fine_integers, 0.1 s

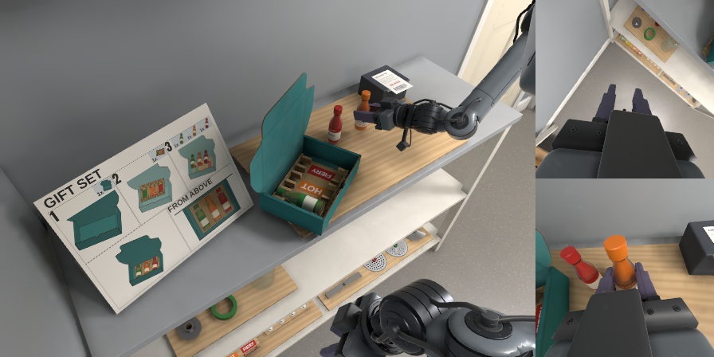R 357 -344 99, 87 -28 -41, -30 -95 1, 38. L 176 361 197, 37 0 -93, 0 -100 0, 32. Base. Camera 163 609 841, 32 -59 -74, -88 -47 -1
35685,-34426,9908,24740,-3788,15970,3752,17640,36108,19696,-30844,65,-5934,3224,0,0,0

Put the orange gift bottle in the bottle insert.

35876,-32672,14748,25801,-3462,14712,2752,17656,35961,19636,-30852,59,-5938,3224,-2,-17,-2
